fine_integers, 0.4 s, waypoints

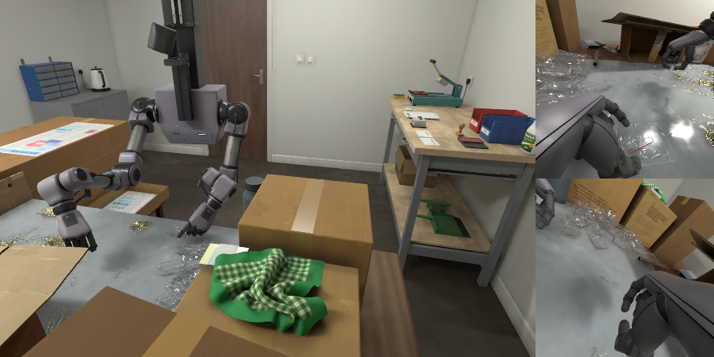R 675 -157 62, 0 0 -100, 61 79 0, 4, tips 15 33 108, 22 60 110, 5 44 74, -11 40 66, -27 38 59. L 487 97 25, -11 -63 -77, -99 6 9, 30, tips 16 -16 124, 23 -79 126, 5 -44 66, -12 -41 59, -27 -39 53. Base. Camera 1397 510 697, -90 -10 -43, -11 99 0
67487,-15665,6167,-10164,-29697,4,377,1503,3281,10830,2201,5963,10969,500,4354,7416,-1129,3981,6579,-2703,3754,5938,48748,9723,2537,17564,-18128,5447,3041,1557,-1623,12401,2343,-7943,12556,500,-4384,6610,-1157,-4144,5934,-2736,-3859,5348,0,0,0

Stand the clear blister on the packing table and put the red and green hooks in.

68144,-13190,5156,-10162,-29691,16,809,1553,2881,10830,2251,6413,10969,500,4335,7407,-1150,4003,6538,-2720,3755,5884,48645,9706,2537,17558,-18134,5451,2626,1500,-1909,12448,2277,-7804,12557,500,-4386,6601,-1141,-4124,5961,-2713,-3866,5340,0,0,0
